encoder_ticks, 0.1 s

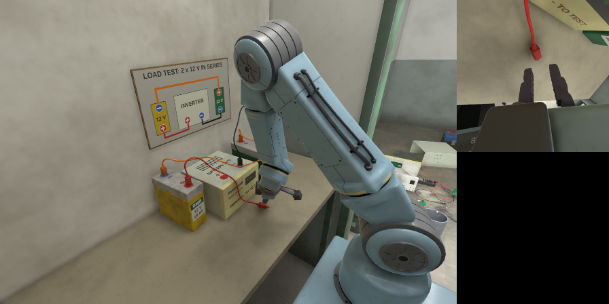R joints -19 35 -34 146 -9 -24 -23, 422 -100 75, 36 -27 -89, 54 -72 44, 25. Torso joints 525. Base. Camera 66 428 576, 63 -64 -44, -73 -68 -6
1832,2448,1662,3710,1947,1776,1784,25,525,0,0,2048

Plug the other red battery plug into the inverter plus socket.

1850,2460,1677,3695,1932,1786,1783,25,525,0,0,2048
